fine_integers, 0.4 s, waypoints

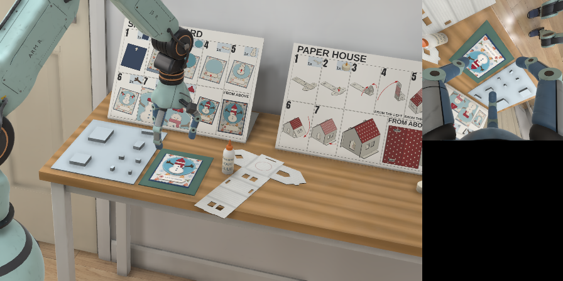R 493 -60 138, 1 1 -100, -65 76 0, 93, tips 0 -54 147, 47 27 146, -47 27 147. Base. Camera -719 -980 1014, 72 47 -50, 57 -82 5
49259,-5951,13794,-10857,29375,54,9265,0,-5430,14706,4711,2703,14649,-4707,2718,14669,0,0,0

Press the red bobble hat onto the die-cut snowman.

49072,-6073,13925,-10874,29424,72,9316,0,-5453,14705,4743,2721,14649,-4715,2749,14667,-6,-3,0
